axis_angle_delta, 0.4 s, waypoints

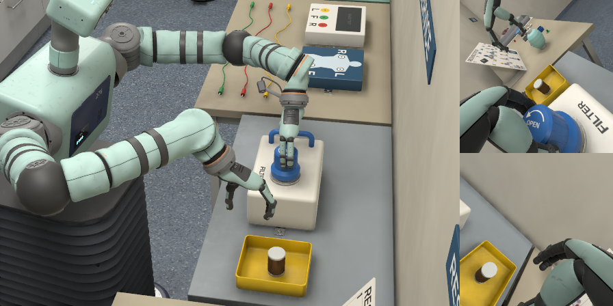R 589 -194 210, 0 0 -100, 100 5 0, 64, tips 12 1 105, 18 78 106, 3 78 105. L 598 58 160, 0 1 -100, -24 97 1, 47, tips 13 -10 104, 18 -71 105, 3 -70 105. Base. Camera 896 -1144 1091, -27 75 -60, 95 33 -2

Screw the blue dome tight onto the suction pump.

right position: 0.0 -0.1 0.0; gripper: 6.4; thumb: 0.0 0.0 0.0; index: 0.0 0.0 0.0; middle: 0.0 0.0 0.0
left position: 0.0 0.0 0.1; rotation: -0.01 0.01 -1.00 45.0; gripper: 3.2; thumb: 0.0 -0.7 0.0; index: 0.0 0.6 0.0; middle: 0.0 0.3 0.0
base: 0.0 0.0 0.0
